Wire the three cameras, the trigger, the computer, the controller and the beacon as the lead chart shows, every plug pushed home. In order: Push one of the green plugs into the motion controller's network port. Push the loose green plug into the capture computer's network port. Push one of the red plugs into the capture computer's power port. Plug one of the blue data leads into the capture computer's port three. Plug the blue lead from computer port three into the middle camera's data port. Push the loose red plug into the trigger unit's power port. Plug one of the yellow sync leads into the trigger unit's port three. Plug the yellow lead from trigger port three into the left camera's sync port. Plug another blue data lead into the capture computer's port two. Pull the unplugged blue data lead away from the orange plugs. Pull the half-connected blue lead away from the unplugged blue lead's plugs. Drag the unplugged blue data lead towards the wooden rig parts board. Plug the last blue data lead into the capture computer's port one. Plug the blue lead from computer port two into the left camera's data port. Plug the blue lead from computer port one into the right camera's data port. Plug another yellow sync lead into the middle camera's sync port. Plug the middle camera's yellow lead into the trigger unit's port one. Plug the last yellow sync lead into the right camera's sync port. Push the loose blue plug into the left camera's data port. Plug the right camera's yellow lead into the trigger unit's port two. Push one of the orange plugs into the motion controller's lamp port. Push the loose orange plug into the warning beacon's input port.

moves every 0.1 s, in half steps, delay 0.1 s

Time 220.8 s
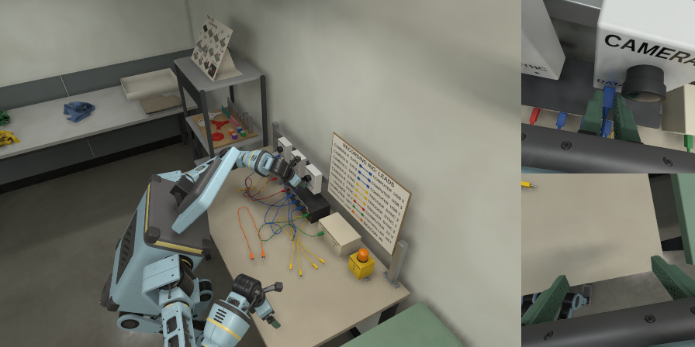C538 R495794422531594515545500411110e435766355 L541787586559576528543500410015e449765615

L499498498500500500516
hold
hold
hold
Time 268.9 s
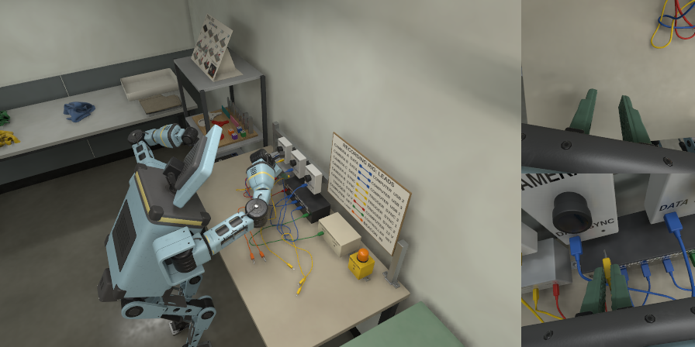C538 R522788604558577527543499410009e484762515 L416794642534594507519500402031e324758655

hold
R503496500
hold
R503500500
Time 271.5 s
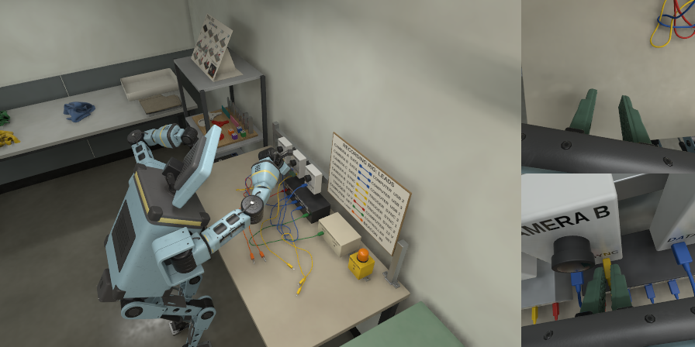C538 R530788607558576528544500410009e480761519 L416794642534594507519500402031e324758655

R499498498500500500500
hold
hold
hold
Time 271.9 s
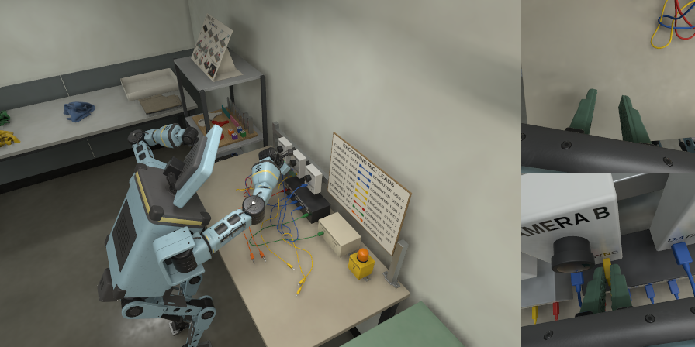C538 R530788607558576528544500410009e481761519 L416794642534594507519500402031e324758655

hold
R499498498500500500516
hold
hold
hold
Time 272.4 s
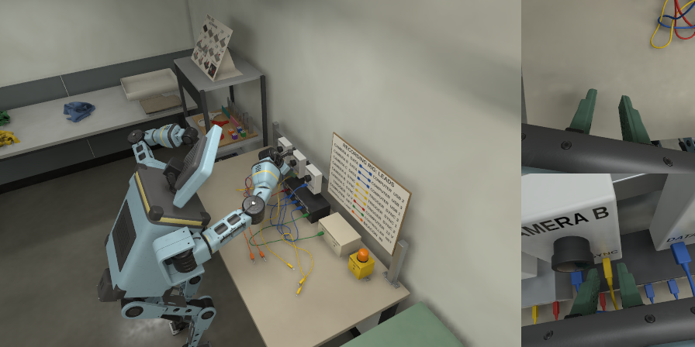C538 R530787607558576528544500410025e481761518 L416794642534594507519500402031e324758655

R496496498
R486488493
R477476488
R467466483
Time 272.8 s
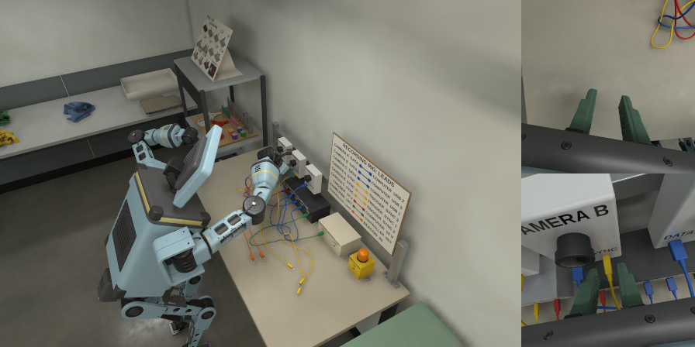C538 R527785606558576529544500410025e482760517 L416794642534594507519500402031e324758655

R469468485
R478478490
R489488493
hold
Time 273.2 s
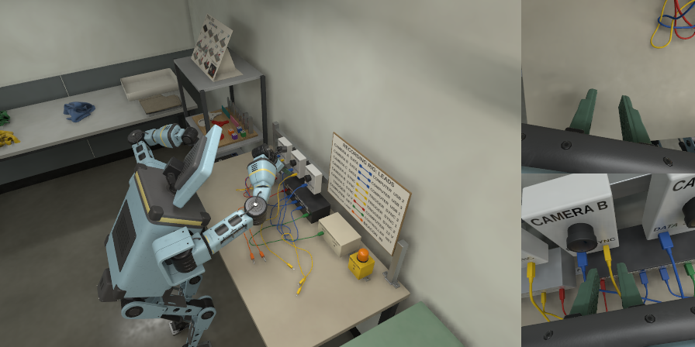C538 R523780603558576528544500410025e484758514 L416794642534594507519500402031e324758655

hold
hold
R498500501
hold
L500498500
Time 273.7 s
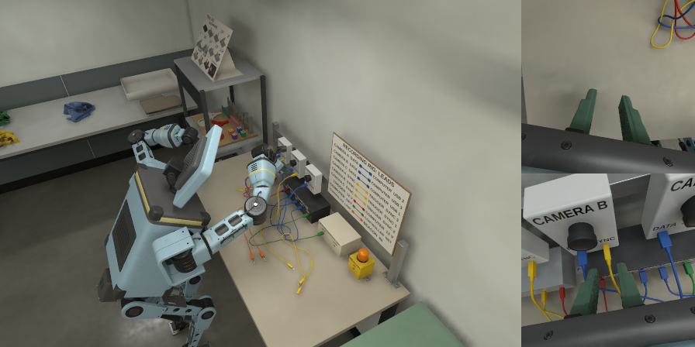C538 R522779603558576528544500410025e483758514 L416794642534594507519500402031e324758655

L500498500499498498500e500506500
Re500494497 L500496500e498510501
L498494501e503514503
L500494500499500498500e503514503
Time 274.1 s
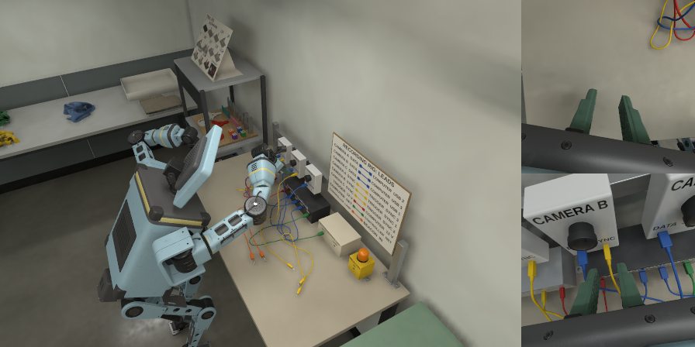C538 R522779603558576528544500410025e483757514 L416793642534594506520499402031e324760655

L500494500497498500500e503510503
L500492500497498500500e507512505
L502490499e508514506
L503490497e509514508
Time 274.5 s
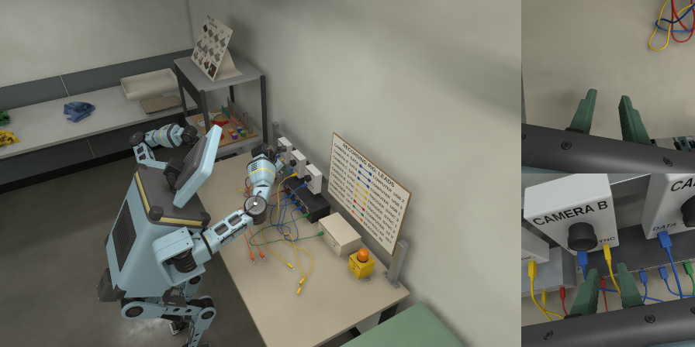C538 R522779603558576528544500410025e484757514 L416791642535594505520498402031e325763656

L503490497e512510508
L503488497e511508507
L503488497500502500500e512506508
L503488497e512506508
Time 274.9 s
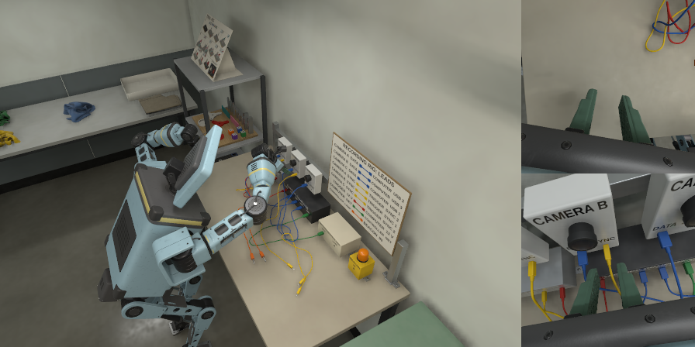C538 R522780603558576528544500410025e484758514 L417789641535594505520498402031e328764657

L504488499
L502488499501500502500
L502490499
L502492499503502500500
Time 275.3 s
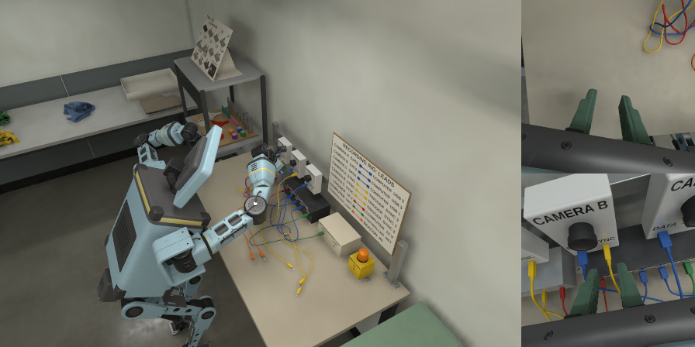C538 R522779603558576528544500410025e484758514 L417787641534594505520499402031e330765658

L502492499503502500500
hold
L500496500
hold
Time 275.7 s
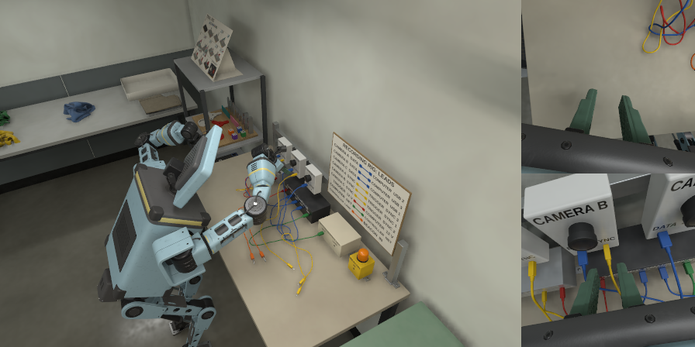C538 R522779603558576528544500410025e484758514 L417785641534594506519500402031e331765659

L500500500
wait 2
R484500490
R462498480
R439498468
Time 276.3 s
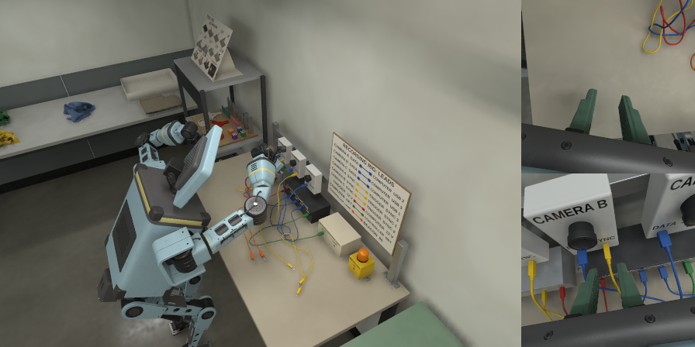C538 R520779602558576528544500410025e485758512 L417785641534594506519500402031e332765659

R421498459
R410498453e518502469
R409498446e517498467
R425502430498498504500e522500458
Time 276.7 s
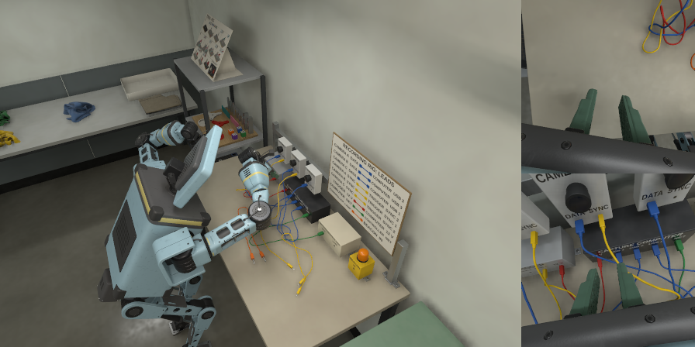C538 R503779593558576529544500410025e489759505 L417786641534594506519500402031e332765659

R444508416497496505500e526484441 L500500500501500502500
R473516403494496508500e530466417 Le506504500
R494516397492494509500e531478403
R504518394492492512500e528502400
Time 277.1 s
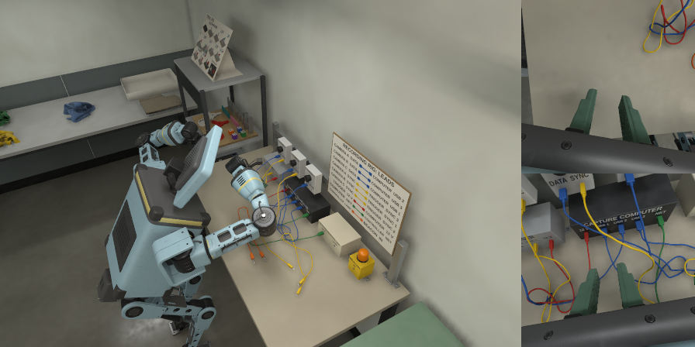C538 R493781575555579529547500412025e495755489 L417785641534594507519500402031e332765659

R507520394492492512500e524516398
R510520394492492512500e517520396
R510520394492492512500e510522394
R510518394493492511500e500516392
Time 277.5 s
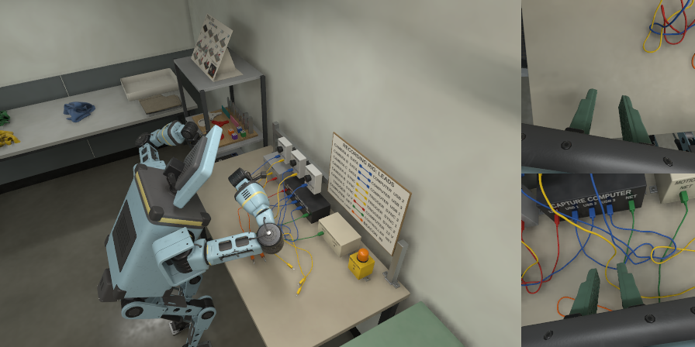C538 R494785553546584528553500415025e498759467 L417785641534594507519500402031e332766659

R509520393492492509500
R507520394492492509500
R509520396492492512500
R510518394492492512500
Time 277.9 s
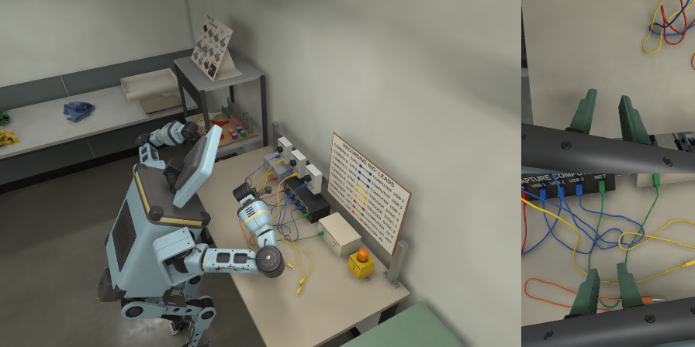C538 R495788533540588527557499418025e497762449 L417785641534594507519500402031e332765659

R510518394492492509500
R509518396492492509500
R507518397493492511500
R508514404494494508500
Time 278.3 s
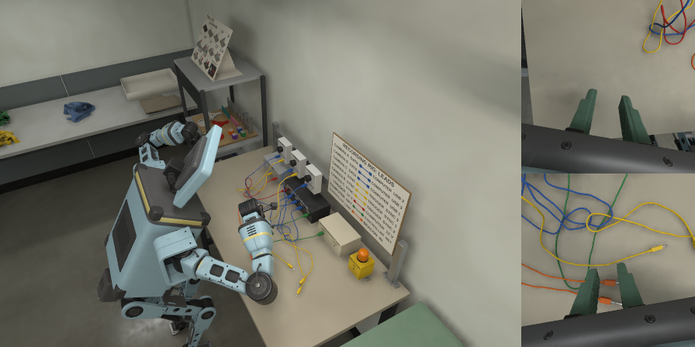C538 R497793508531592524563500422025e484767419 L417785641534594507519500402031e332765659

R507512415495496507500
R505508441
R504504465498498501500
R503502485
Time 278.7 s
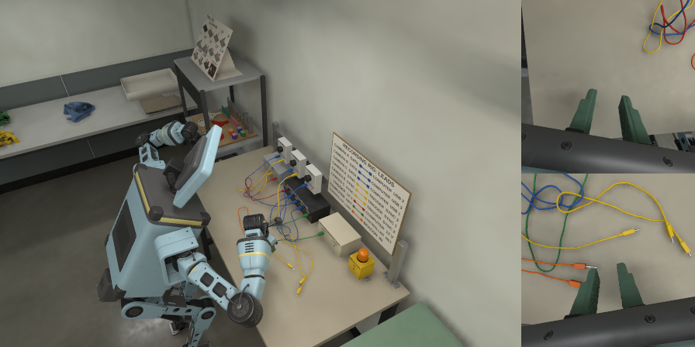C538 R498795492526594523565501424025e473767407 L417785641534594507519500402031e332765659

hold
hold
hold
B500498499
B501495496
